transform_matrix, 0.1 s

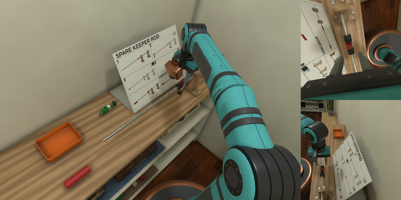R 451 -326 171, 0 0 -100, -100 0 0, 44. Base. Camera 100 322 799, 41 -52 -75, -71 -70 10
matrix: 0.000 -1.000 0.003 0.451 -1.000 0.000 0.000 -0.326 0.000 -0.003 -1.000 0.171; gripper: 0.044
base: 0.000 0.000 0.000

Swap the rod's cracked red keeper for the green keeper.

matrix: 0.000 -1.000 0.003 0.451 -1.000 0.000 0.000 -0.326 0.000 -0.003 -1.000 0.157
